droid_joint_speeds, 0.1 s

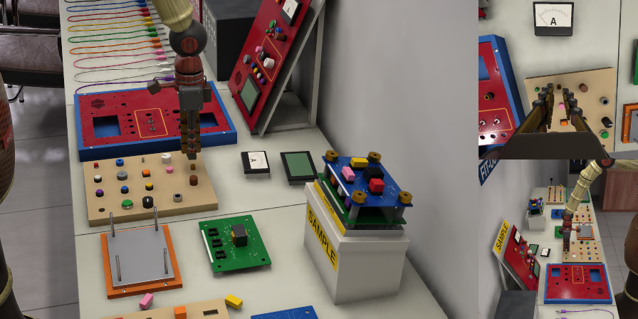R joints -9 40 33 84 0 23 -1, 597 89 896, 0 0 -100, 18 -98 0, 19. Torso joints 414. Base. Camera 736 -1279 1744, -2 84 -54, 100 3 1

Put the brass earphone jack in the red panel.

[0.00, 0.05, 0.00, -0.04, 0.00, -0.02, 0.00, 0.86, 0.000, 0.000, 0.000, 0.00]
